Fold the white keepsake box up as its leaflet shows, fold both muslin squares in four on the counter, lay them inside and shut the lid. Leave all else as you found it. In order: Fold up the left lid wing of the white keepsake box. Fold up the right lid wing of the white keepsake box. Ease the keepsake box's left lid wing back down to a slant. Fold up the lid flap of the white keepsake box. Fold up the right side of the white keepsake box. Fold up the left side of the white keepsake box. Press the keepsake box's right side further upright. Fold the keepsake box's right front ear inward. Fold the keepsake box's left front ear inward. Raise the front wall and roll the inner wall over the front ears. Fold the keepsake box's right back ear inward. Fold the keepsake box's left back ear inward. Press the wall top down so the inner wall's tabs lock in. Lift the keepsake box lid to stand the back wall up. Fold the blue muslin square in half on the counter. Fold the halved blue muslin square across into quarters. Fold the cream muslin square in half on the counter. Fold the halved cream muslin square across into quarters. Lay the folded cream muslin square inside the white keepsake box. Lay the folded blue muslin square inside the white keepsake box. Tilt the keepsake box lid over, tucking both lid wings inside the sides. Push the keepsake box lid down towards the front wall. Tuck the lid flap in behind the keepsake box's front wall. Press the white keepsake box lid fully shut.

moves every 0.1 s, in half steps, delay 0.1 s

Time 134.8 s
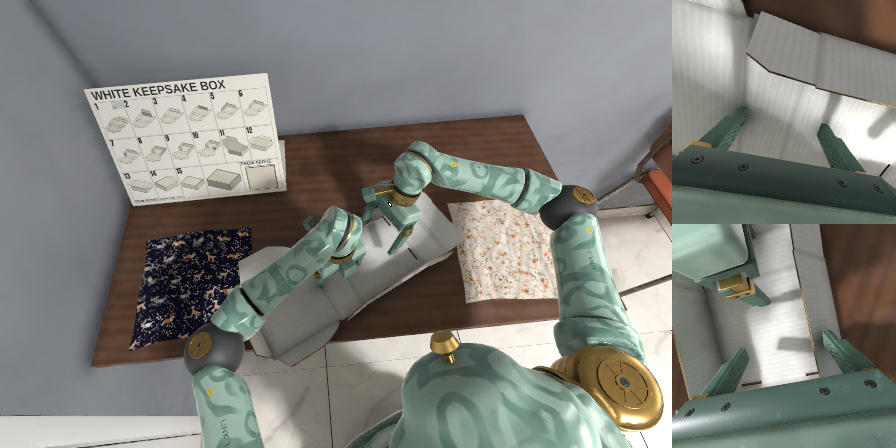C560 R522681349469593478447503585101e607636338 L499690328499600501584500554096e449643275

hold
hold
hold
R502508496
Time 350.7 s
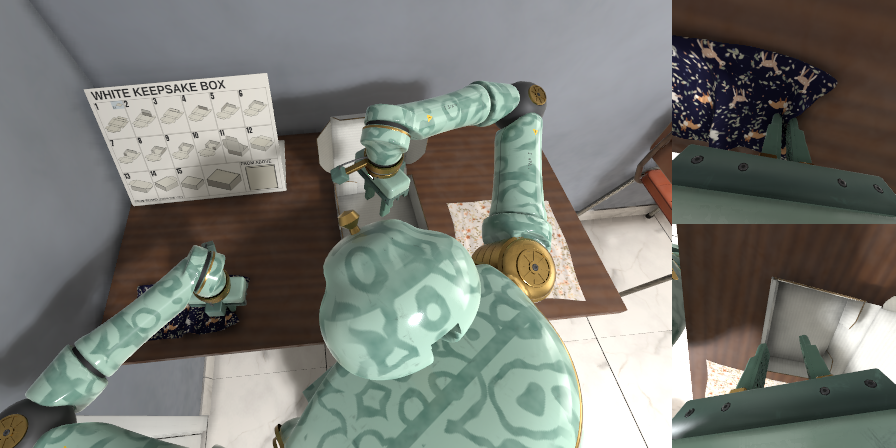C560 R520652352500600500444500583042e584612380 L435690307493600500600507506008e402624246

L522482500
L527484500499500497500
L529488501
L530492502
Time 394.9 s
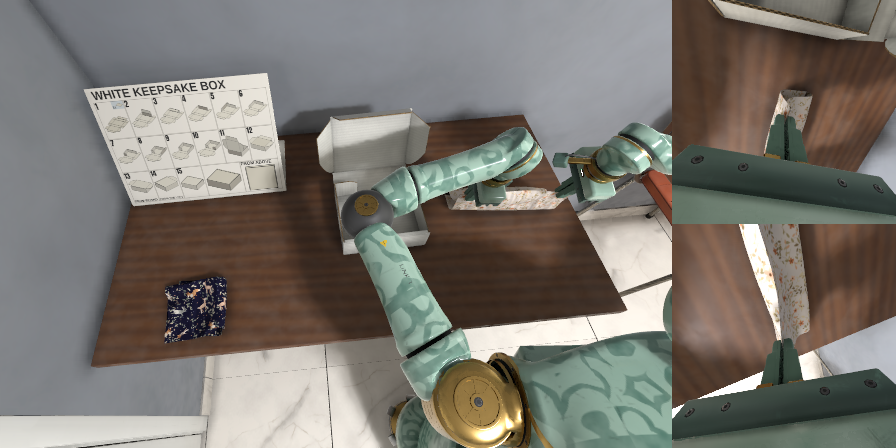C560 R633670371499597524497476597002e699618328 L578671370500597525497475597003e512626329

R501518476509500500500 L501516476509500500500
R500518478507500499500 L501518476507500499500
R500518478507500499500 L500518478506500501500
R501516476509500500500 L500516478508500502500
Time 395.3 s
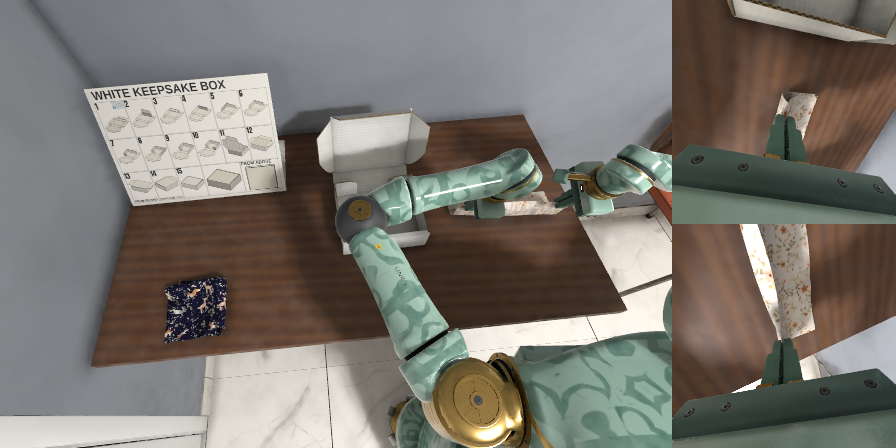C560 R633674366499595530497470595002e702620327 L578675365500595530497470595003e509629328

R501516476509500500500 L501516476509500500500
R501516476508500502500 L501516476509500500500
R501516476508500502500 L501516476507500499500
R501516476507500499500 L501516476507500499500
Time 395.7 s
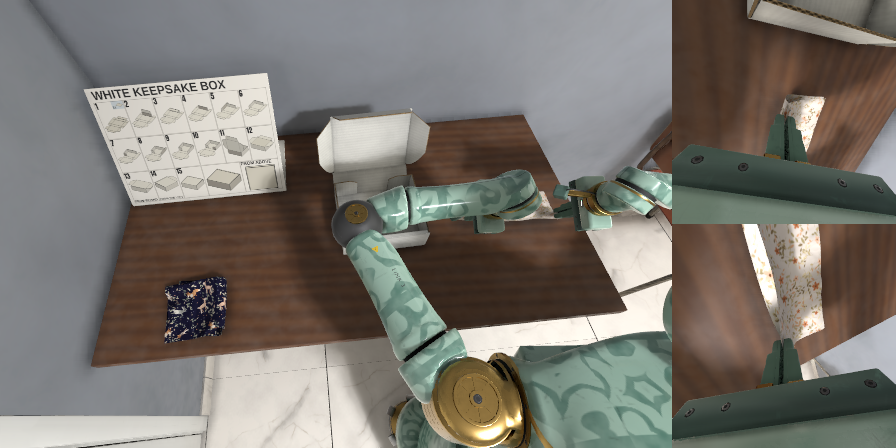C560 R633678361499593536498464593002e704622326 L578679360499593536497464593003e508632327

R501514476507498499500e505514498 L501516476506500501500
R499514475509498500500 L499516475508500502500
R502514474508500502500 L502514474509500500500
R500514473506500501500 L500512473507500499500
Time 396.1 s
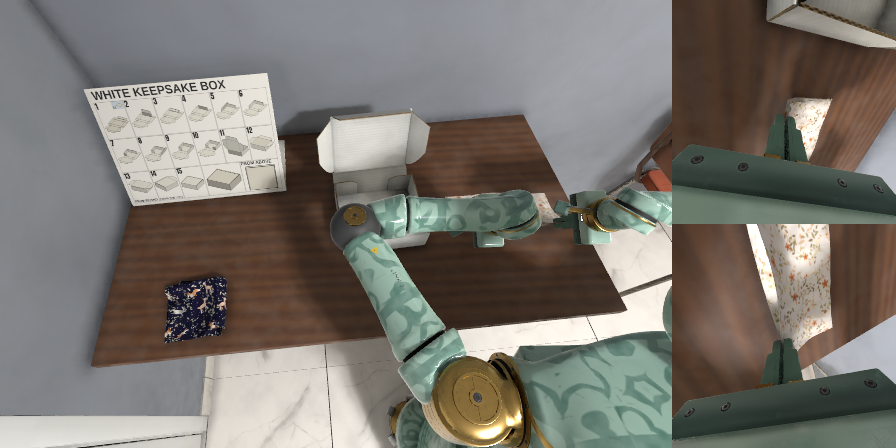C560 R633681356498591541497458591002e705625326 L578682355499591542498458591002e507633327

R501514471505500498500 L500512473506500501500
R501512471505500498500 L500512473504500500500
R502510474504500500500 L503512472504500500500
R500510478504500500500 L500510478
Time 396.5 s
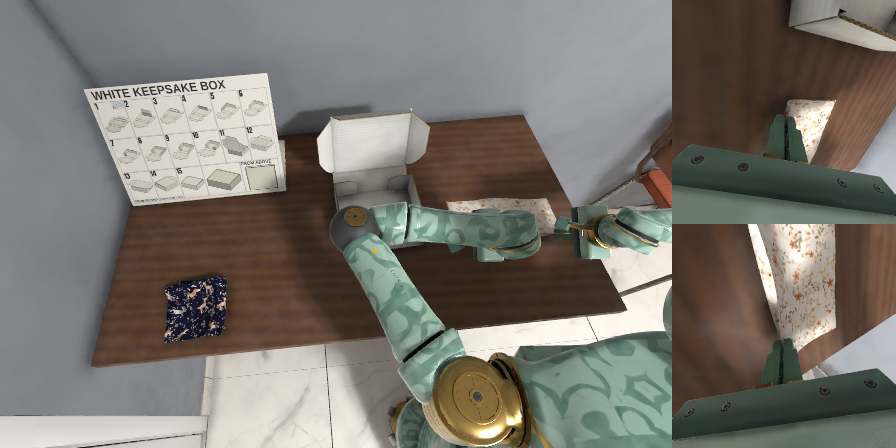C560 R634684351499589545497455589002e706626326 L578685350499589545497455589002e507635327

R500506482 L500506482502500501500
R500502491
hold
L501500498
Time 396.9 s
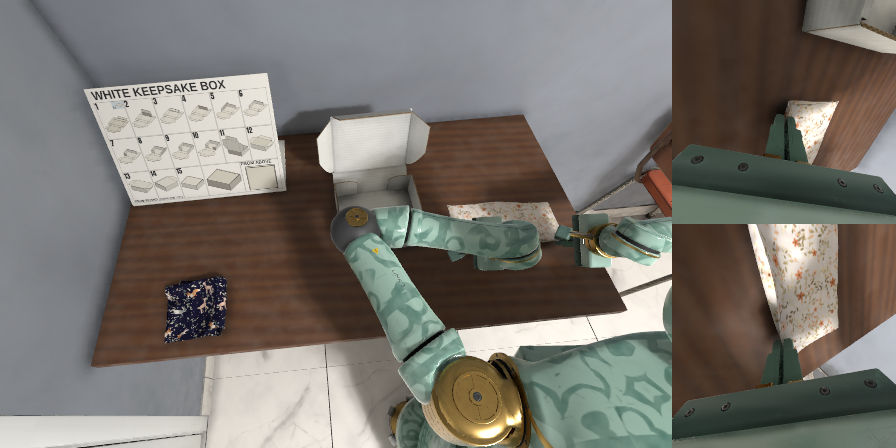C560 R634686348499589546497454588002e705627326 L578686347499588547498453588002e507636327

hold
hold
R501498498502500501500 L500498500
R499498497502500501520 L500498500501500498520
R500496496 L500494496
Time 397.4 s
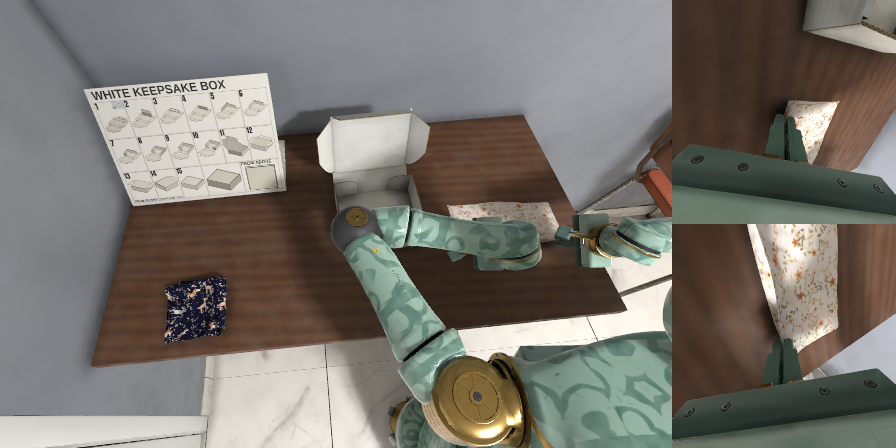C560 R634686348499588547497453588002e706627326 L579687347499589547498453588002e507636327

R500492491500500500521 L500492491502500501520
R500488487 L500488487
R502482483498500499506 L500484482497500501506
R499474479496500500500 L499474479494500499500
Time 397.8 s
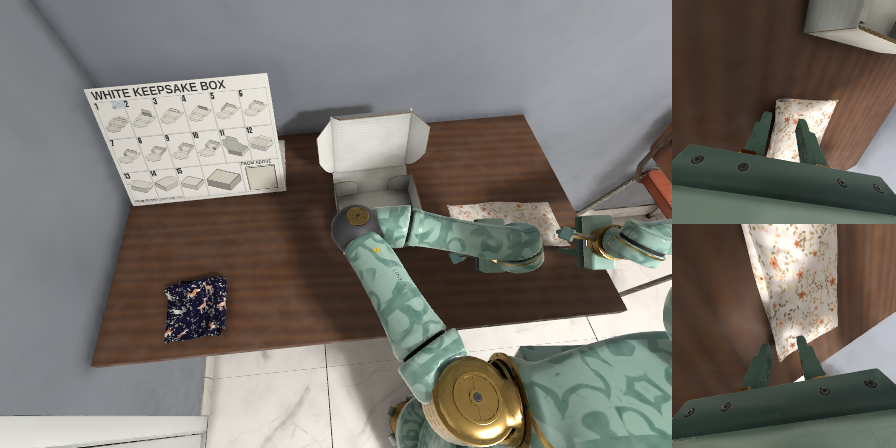C560 R634684346499588547497453588040e706626325 L579685345499588547498453588040e507635327

R501466480491502500504 L499466479491500500504
R501462485485502499500 L501462485487500500500
R501464494485500499500 L502466492485500499500
R499480497491500500500 L501480498491500500500
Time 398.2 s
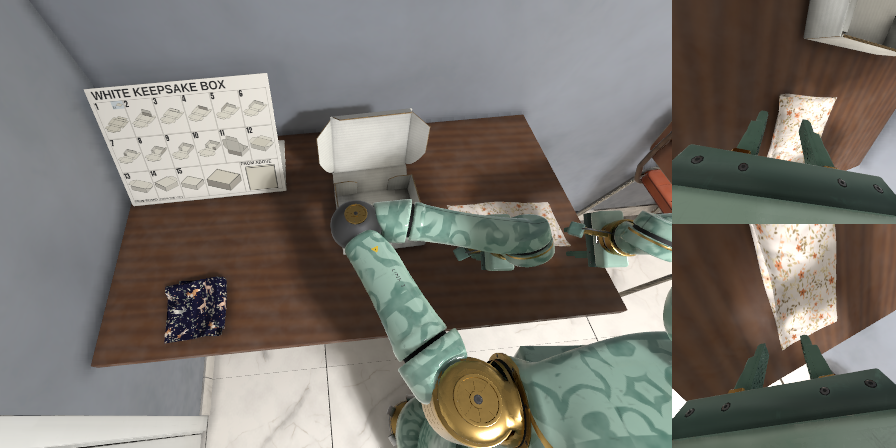C560 R634677343499592540498460592044e706622325 L579678342499592540498460592044e507631327

hold
hold
L499498497
R500498500499502502500 L497496496499502502500
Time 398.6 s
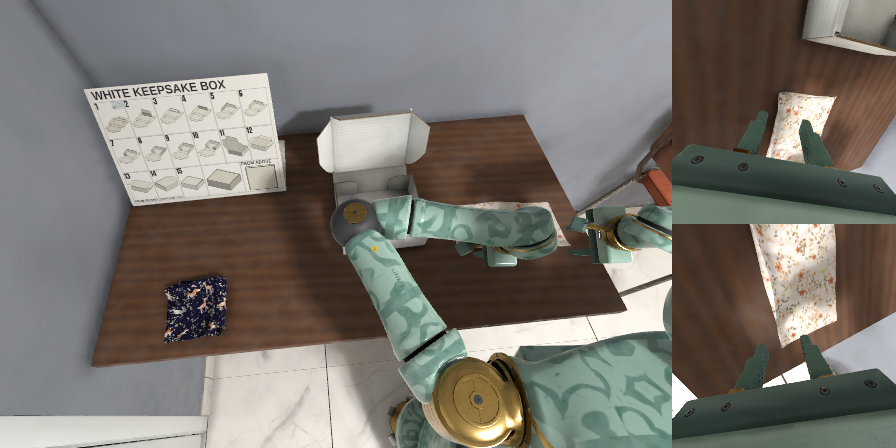C560 R634675343499593537498463593044e706621324 L579676342499593538498462593044e507630327

R496496503496506503500 L491488496496506503500
R493494505493512505500 L483478494491512505500
R488490505489520508500 L476468490487520509500
R486488506488526510500 L470460488484524510503
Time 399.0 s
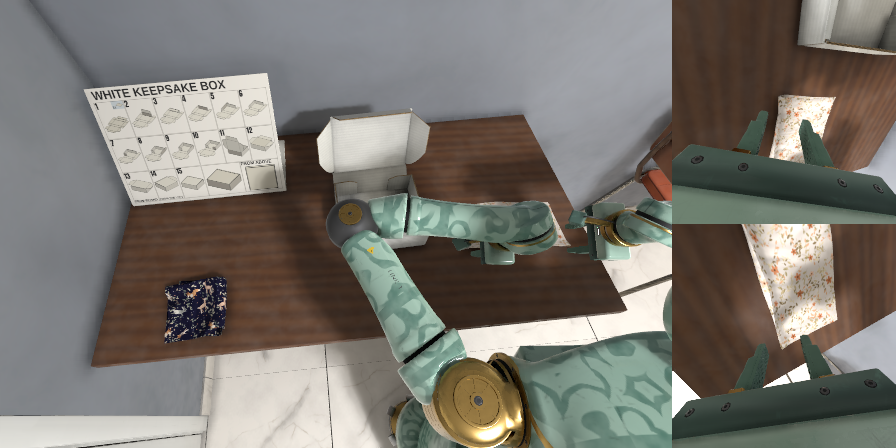C560 R633675344498594534505466594044e706621325 L576673341499594533504467594044e505628326

R484488510488528512500 L467460486484524510500
R481490511488528512503 L463464484484526510500
R478492509488528510500 L459470484487526509500
R474494507490528506500 L454476484488528507500
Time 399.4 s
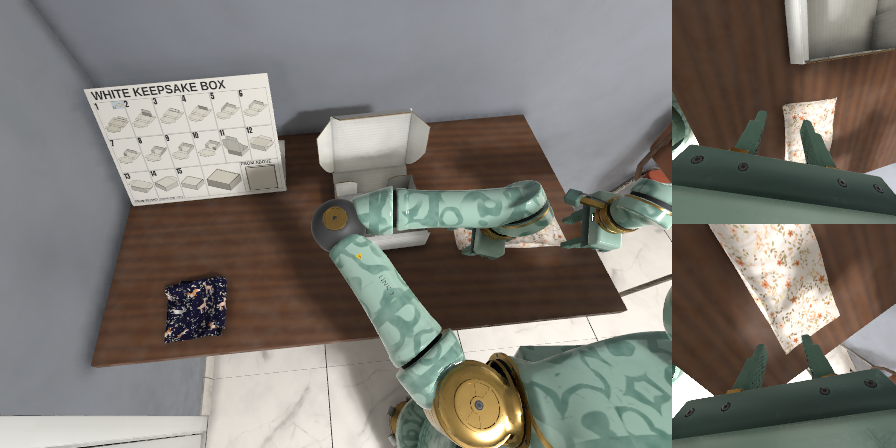C560 R629673346497597525526476593047e703623327 L569665338498597523525479594047e500622322

R470496507493528505500 L450484484490530506500
R467500508493528505500 L446488482491530505500
R464502509491530505500 L444492483492530503500
R460500509492530503500 L444492483492530503500
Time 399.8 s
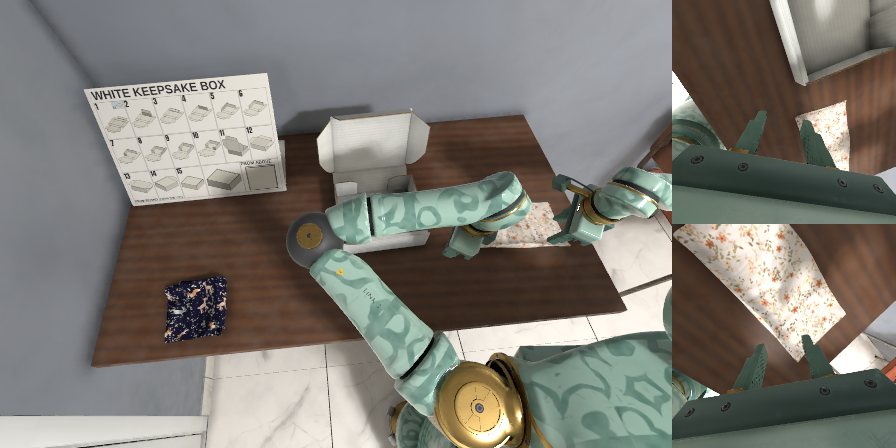C560 R623672348498598519547484587047e697624330 L558662334499599516545486588047e490620314

R461500507492530503500 L444492483494530504500
R462502508494530504500 L444490481493530505503
R462502508494530504500 L446490482491530505500
R461502507492530503503 L444492483492530503500
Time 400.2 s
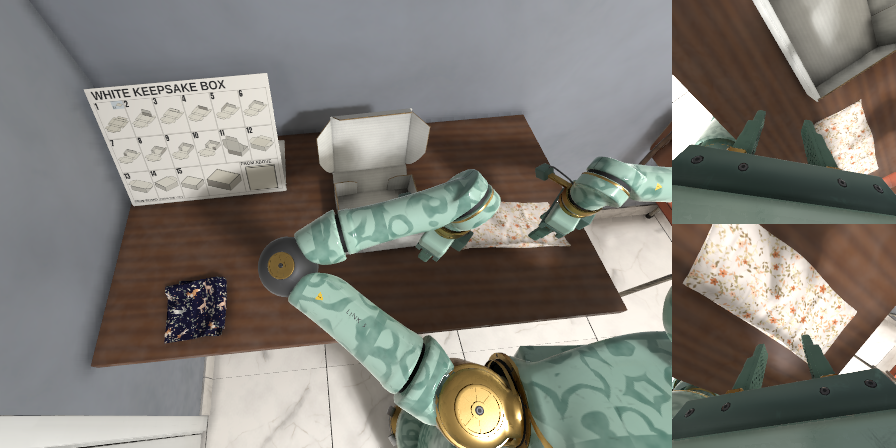C560 R614673350499599514565490575047e687625334 L546660331499599511564492576050e480620303

R461502507492530503500 L442492482492530503500
R461502507494530504500 L440494481494532504500
R460502509494530504500 L439496479494532504500
R458506508495530502500 L436500477495532502500
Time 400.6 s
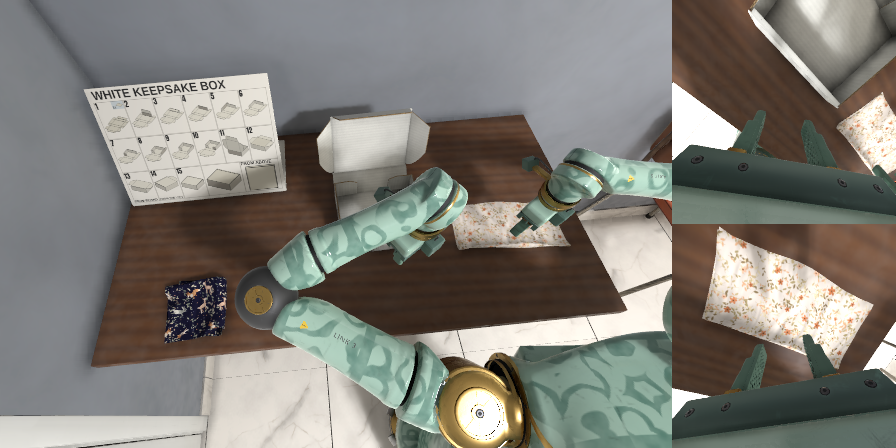C560 R606673351500600508580496559050e678627336 L534659327500600506580496560050e473621291

R456512507495530502500 L432502475496532503500
R457514506497530501500 L430504474496532503500
R454516506498532499500 L428504473496532503500
R453520506498532499500 L428506473497532501500
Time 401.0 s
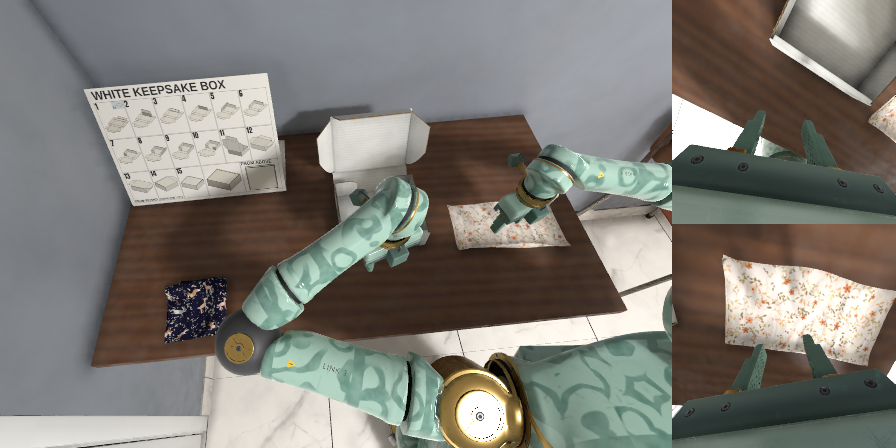C560 R597676353500600504592498540050e668630338 L519660322500600503592498539050e467624276

R453522506498532499500 L428506473497532501500
R453520506498532499500 L428506473497532501500
R452520503497530501500 L428506473496532503500
R456520503497528501500 L432506475496530503500
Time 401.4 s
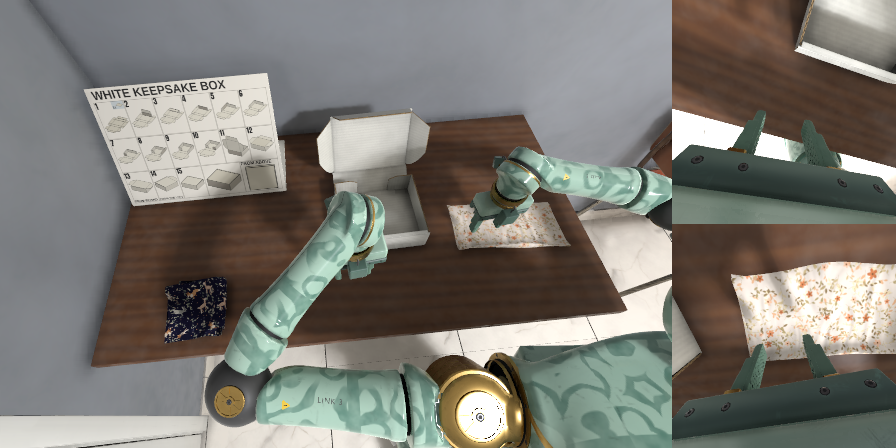C560 R586681355502600501599498517050e656633337 L504661316501600502599499517050e465630261

R467514504500524500500 L447504481499524502500
R477510502500516500500 L464502487499516502500
R488504501 L483500494
hold
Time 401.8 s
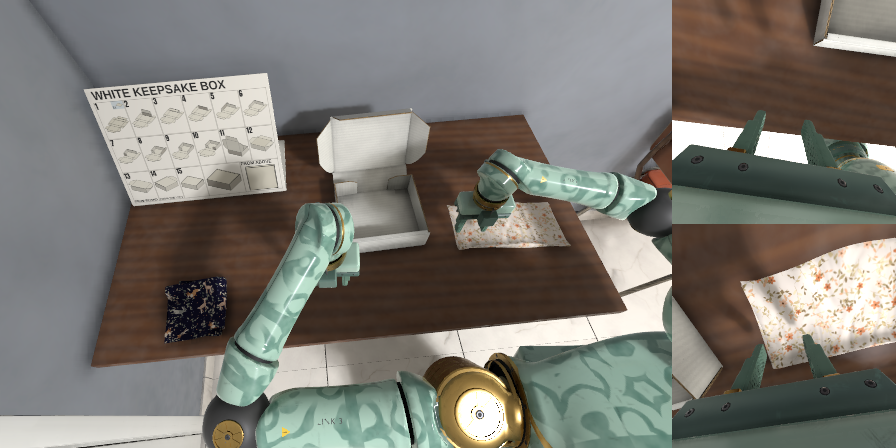C560 R580684355502600499600498502050e648635336 L494662313501600500600499501050e465633251

L500498500
hold
R501500498e500508500
R500504500
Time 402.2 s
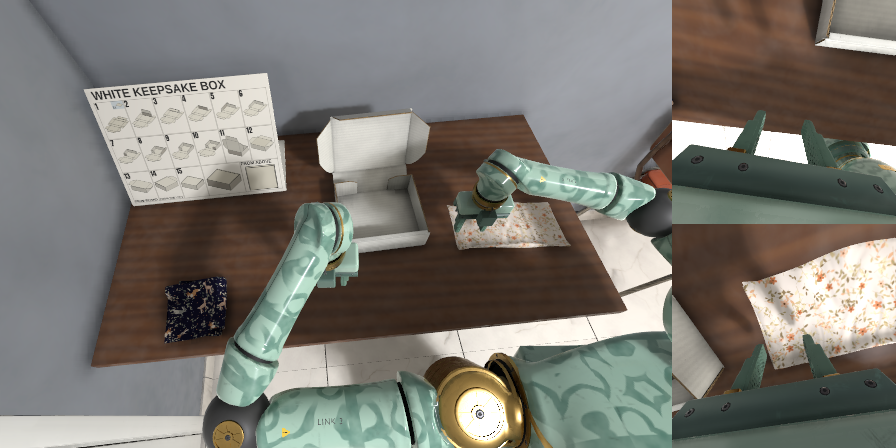C560 R580684355502600500600498502050e648635336 L494662313500600500600500502050e465633251

R500508500
R499510502
R502510501
R502510501
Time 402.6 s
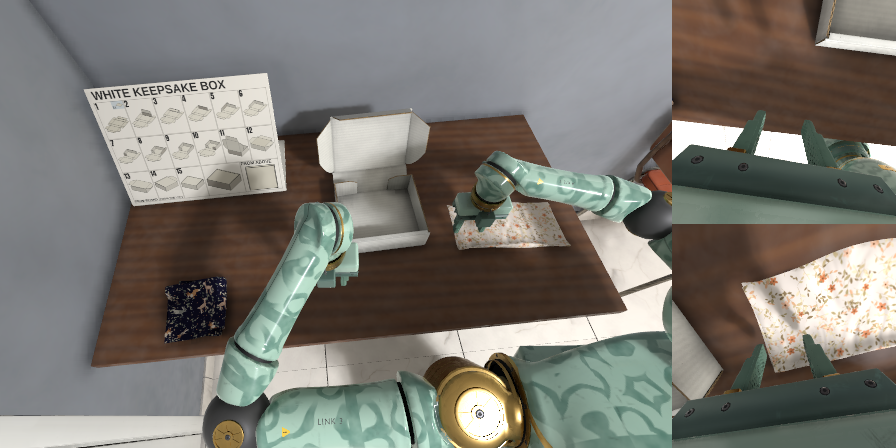C560 R580686356502600500600498502050e647637336 L494662313500600500600500502050e465633251

R502510501
R499510502
R499508502
R500504500
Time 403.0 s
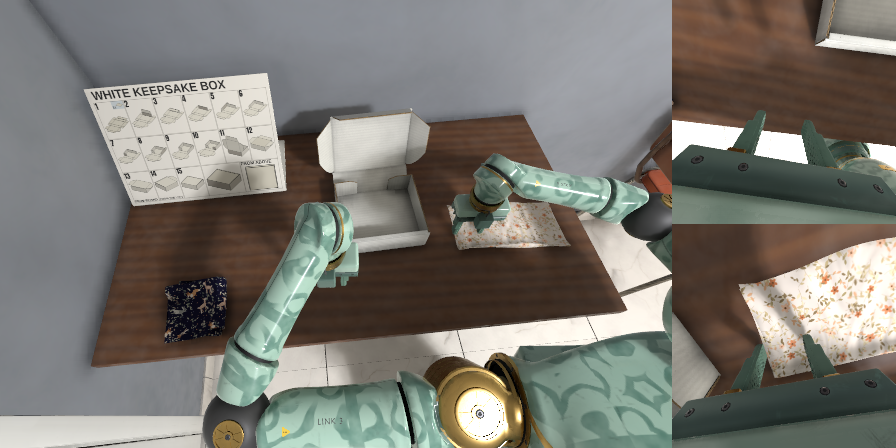C560 R580688356502600500600498502050e647639336 L494662313500600500600500502050e465633251

hold
hold
R501500498
R501502498
R500504500
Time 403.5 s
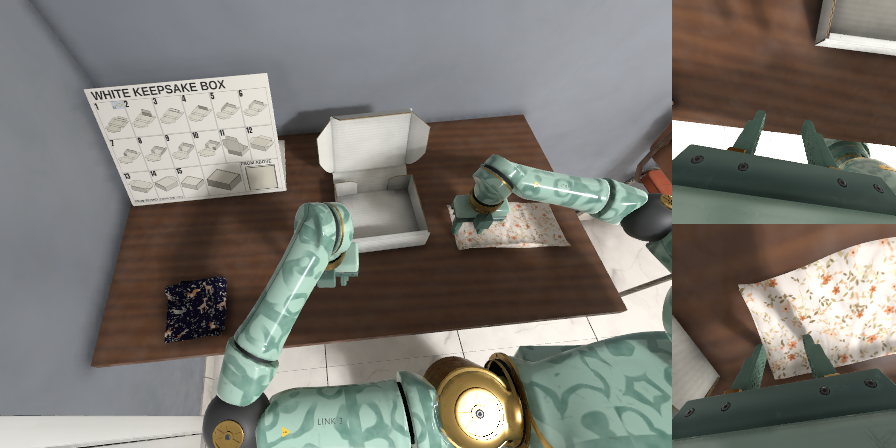C560 R580689356502600500600498502050e647639335 L494662313500600500600500502050e465633251

R500504500
R501504498
R501504498
R501504498
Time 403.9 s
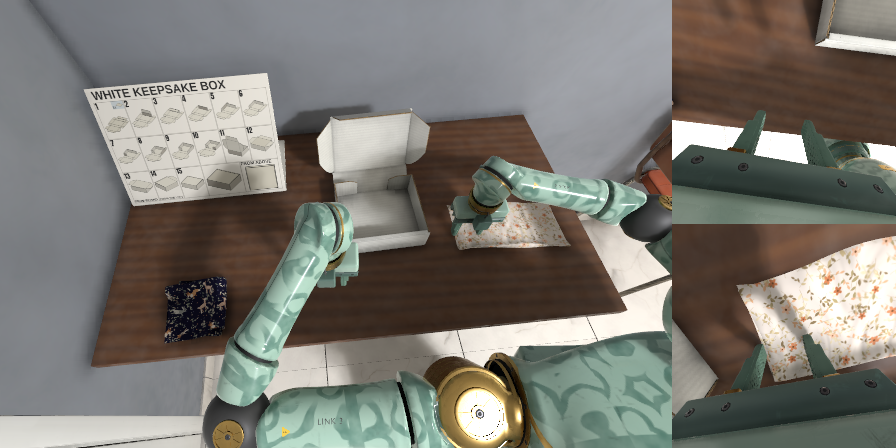C560 R580690356502600500600498502050e647640335 L494662313500600500600500502050e465633251

hold
R500504500
hold
R501504498
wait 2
R503504499
R504504500501500498496
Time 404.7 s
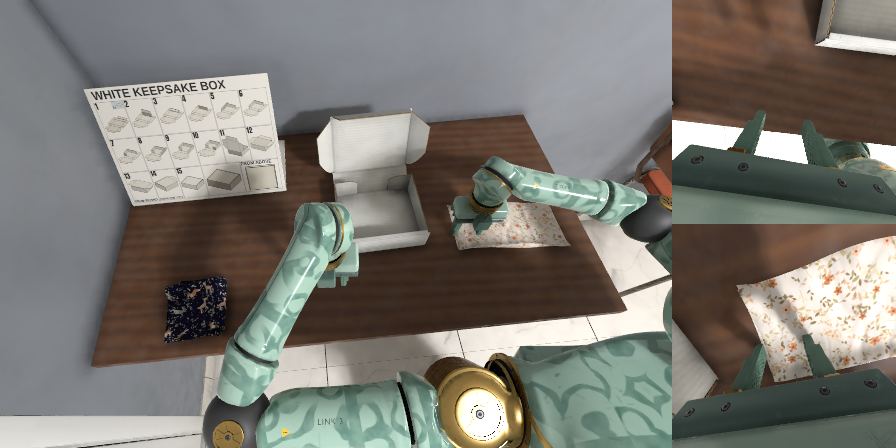C560 R580690356502600500600498502050e648640335 L494662313500600500600500502050e465633251

R505504498
R505504498499500497495
R507504499
R507504499499500497496
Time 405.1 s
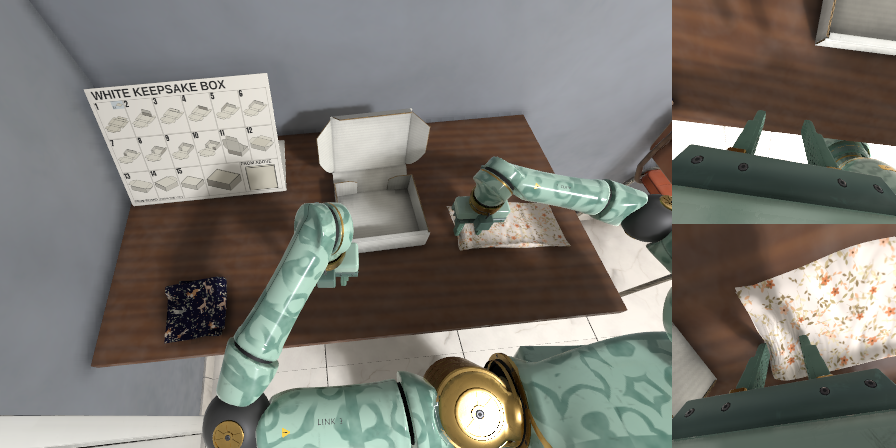C560 R580690356502600500600498502042e648640336 L494662313500600500600500502050e465633251

hold
R505504498501500498496
R507504499
R507504499499500497496
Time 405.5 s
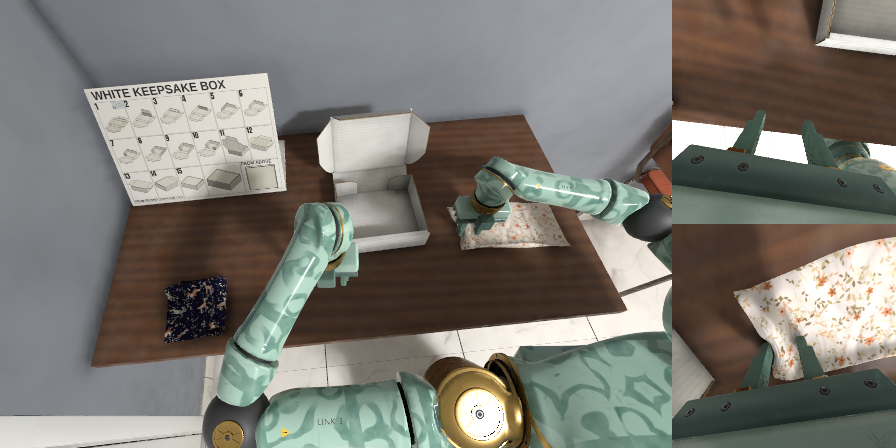C560 R581690356503600500600497502034e649640336 L493662313500600500600500502050e465633251

R507504499
R507504499499500497495
hold
R507504499
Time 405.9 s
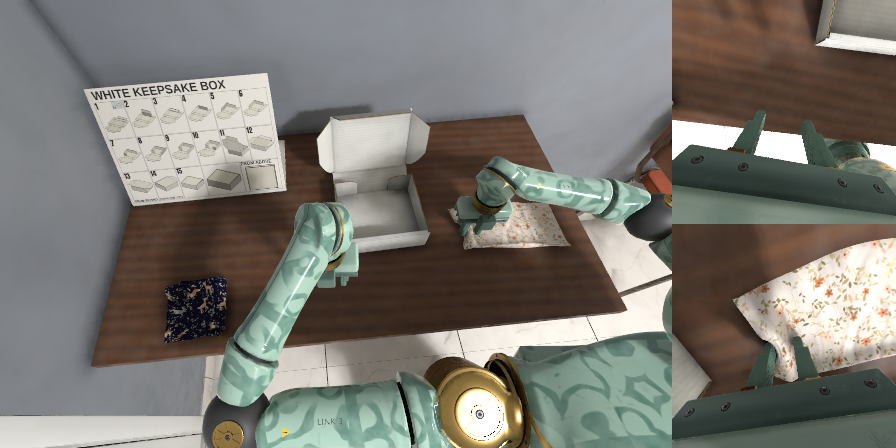C560 R582690356503600500600497502025e649640336 L494662313500600500600500502050e465633251

R504504500501502498496
hold
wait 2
R504504500499500497500
R507504499500500496496
